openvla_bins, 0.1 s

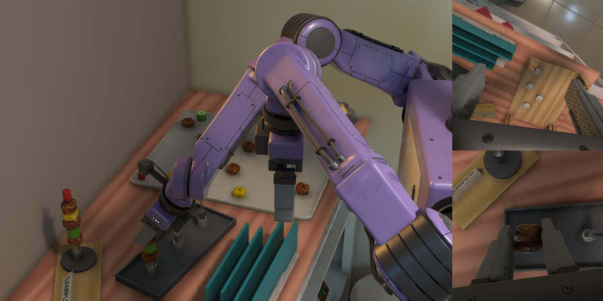R -159 169 1497, -46 56 68, 46 -50 73, 34. L 92 65 1131, 3 83 56, -11 56 -82, 94. Base. Camera 1089, -3 -83 -56

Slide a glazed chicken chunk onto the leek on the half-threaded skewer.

128 128 128 128 128 128 82 128 128 128 128 128 128 255 128 128 128
